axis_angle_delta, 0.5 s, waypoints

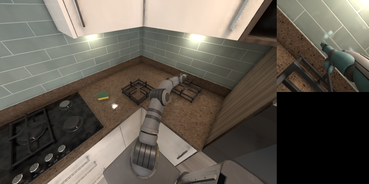R 216 -706 93, 0 -48 -88, -1 -88 48, 0, tips 54 81 67, 19 62 86, 4 65 91. Base. Head -45 43. Camera -2 99 619, 52 -51 -68, -70 -71 0

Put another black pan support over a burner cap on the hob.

position: 0.1 0.5 -4.4; thumb: 0.1 0.0 0.0; index: 0.0 0.0 0.0; middle: 0.0 0.0 0.0
base: 0.0 0.0 0.0
head: 0.1 0.0
